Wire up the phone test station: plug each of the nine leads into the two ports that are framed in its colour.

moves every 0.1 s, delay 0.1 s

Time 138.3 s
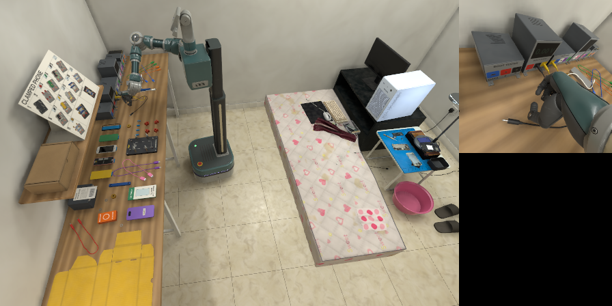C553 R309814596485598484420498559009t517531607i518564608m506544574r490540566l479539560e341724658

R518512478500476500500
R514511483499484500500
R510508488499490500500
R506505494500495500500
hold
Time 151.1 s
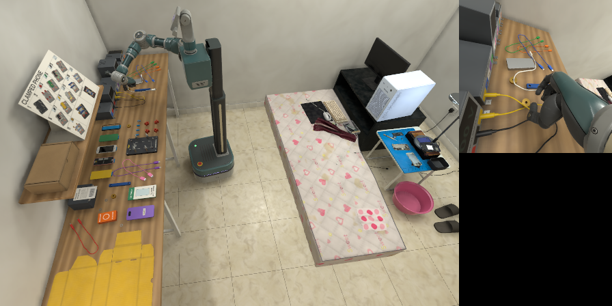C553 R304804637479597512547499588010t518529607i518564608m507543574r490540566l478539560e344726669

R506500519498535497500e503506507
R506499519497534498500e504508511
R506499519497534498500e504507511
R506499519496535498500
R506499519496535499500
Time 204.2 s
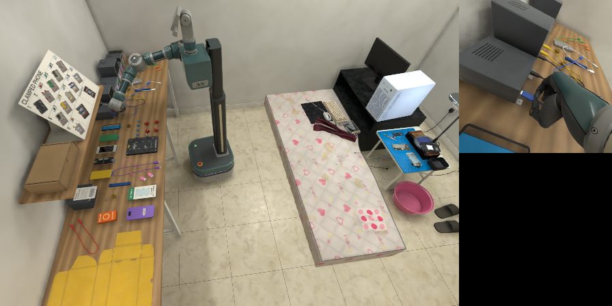C553 R290821582472596500491498600000t517538606i519553608m507544569r490541562l479540556e343742621

R490498499500504500500
Rt502507497i502492496m500500499r500500499l500500499
R494498499500501501500
Rt502508496i502491495m500500498r500500498l500500498
hold
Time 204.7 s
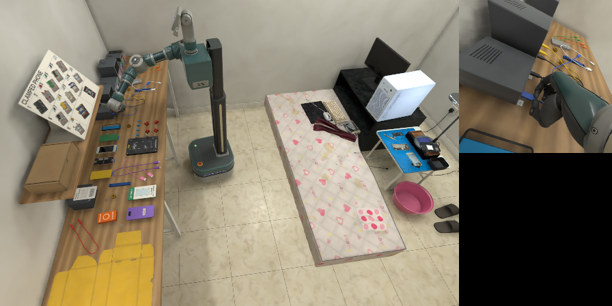C553 R289822582472596501494497600000t518538606i522554608m507544568r490541560l478540555e343743619

Rt501509495i500490494r500501499
R494498499t500507496i498493495m500500501r500500501l501500501
R498498499t501501499i499499498m500500505r500500502l501499503
R501499499t502497500i500505500m500500503l501498503
R502499499i499506501m500500502r500500502l500498503
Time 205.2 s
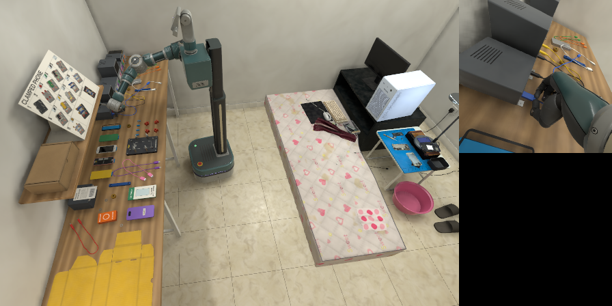C553 R289822582472596501494497600000t517538605i519555607m507543571r490541562l479539556e343743619

Rt501496501i499506501m500500504r500500502l500500502
hold
Ri500501500m500500502r500500502l500501501
Rt501499501i500499500m500500501r500500502l500500501
Rl500500501
Rt500501500r500499501
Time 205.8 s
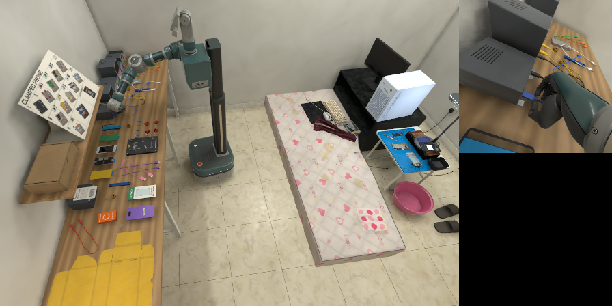C553 R289821582472596501494497600003t518534607i518560608m507543574r490541565l479539559e343742620

R502499500r500499501
R503500501
hold
hold
R501499499
hold
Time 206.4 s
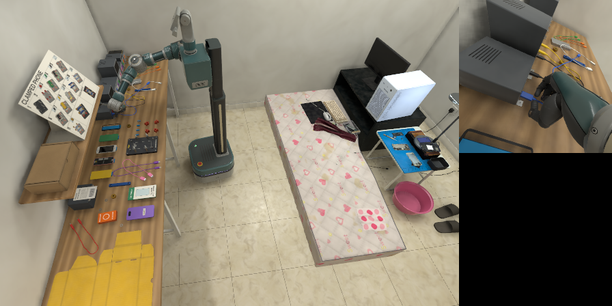C553 R289822582472596501494497600002t518535606i518560608m507543574r490540566l479539559e343742620

R502497499t499494500i499505499
R503494500
R507488501t500495500i499505500
R512482502
R518475508501500500500t500499500i500502500
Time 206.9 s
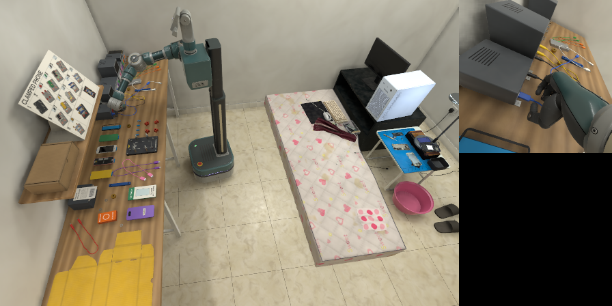C553 R292817583471596501494497600011t517529606i517565608m507543575r490540566l479539559e342739623

R522471517t500499500i500501500
R524472531501500501500
R523476544
R520483553501503501500
R517490556501508500500e502485548
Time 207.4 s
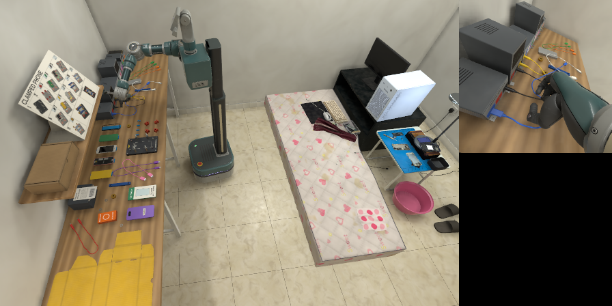C553 R302805600470595502495497600012t517528606i518566608m507543575r490540566l479539559e339729644

R515495554500515499500
R513498549499522497500
R512500544498528495500
R510500541497533494500
R510499539496535494500
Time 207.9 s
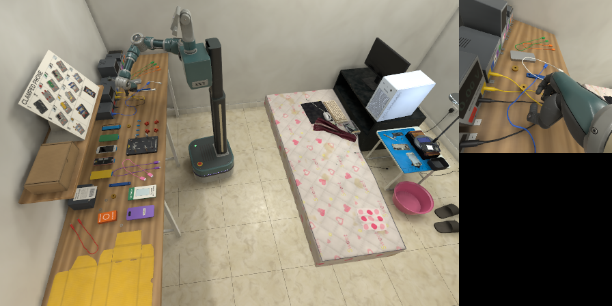C553 R310804627479597510541499591012t517528606i518566608m507543575r490540566l479539559e342728663

R510499538496536494500
R510499538497536495500
R509499538498536496500e507488521
R510500538501535498500e508487520
R509498537505535501500e509494521
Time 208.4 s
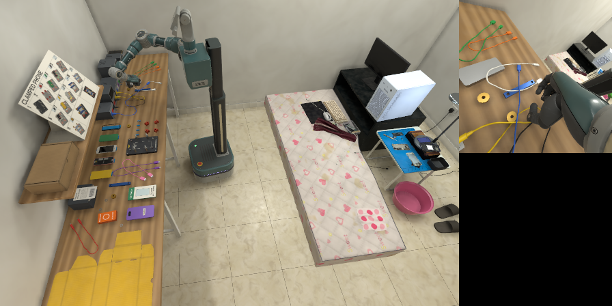C553 R315804645492598515584498555012t517528606i518566608m507543575r490540566l479539559e347726676

R510502537508535501500
R508505536510535501500
R508512533510534500500
R508518530510533499500
R507523528510530497500
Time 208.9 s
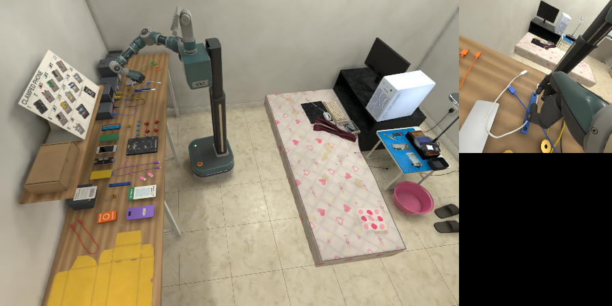C553 R320808663506594533600495496012t517528606i518566608m507543575r490540566l479539559e352730684

R506524525508525497500
R506522520506518497500
R505517515504511498500
R504510509502505499500
hold
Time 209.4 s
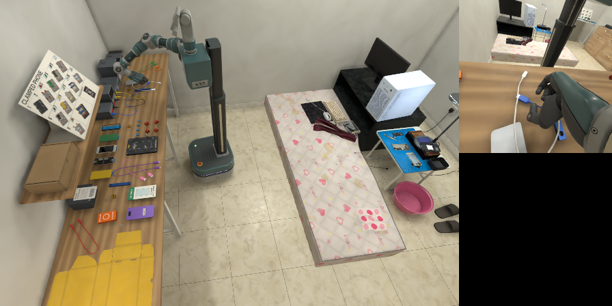C553 R322818673521590538594492467012t517528606i518566608m507543575r490540566l479539559e352737684

hold
hold
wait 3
R500499499
hold
hold
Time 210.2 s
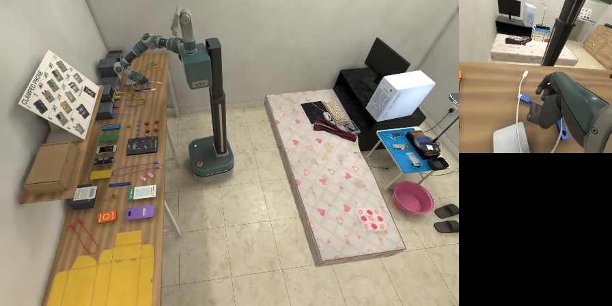C553 R322818673521590538594492467012t517528606i518566608m507543575r490540566l479539559e352737684

R502500499
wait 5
R503497500500504500500i500499500
R506495501500509500500i500499500
R509492503500517501500t500503499i500497499m500500499
R513490504500524501500t500501500i500499500
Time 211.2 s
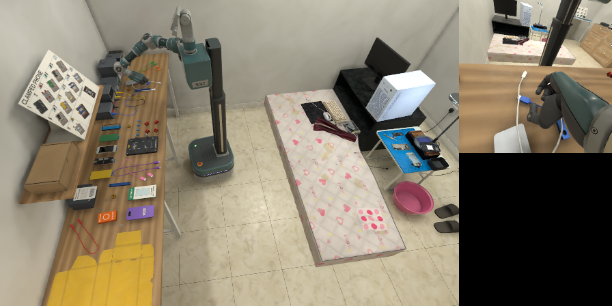C553 R324817674524590536591492460011t517528606i518565608m507543575r490540566l479539559e354737687

R517489506499530500500m499500500
R519490508499534500500
R521492509500536500500
R523495509500537500500
R524498509499537500500
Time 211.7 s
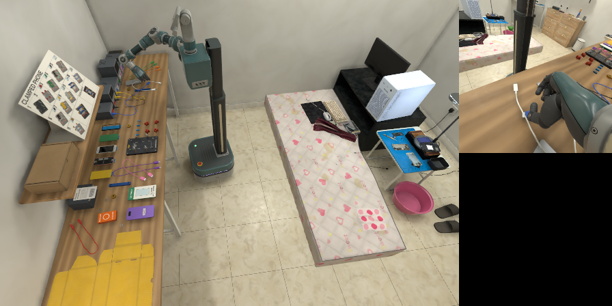C553 R333813677538590519556494417010t517529606i518564608m506543574r490540566l479539559e369734704

R524500510499537500500
R523504510500536500500
R522507509500535500500
R519509508500532500500
R517510507499527500500
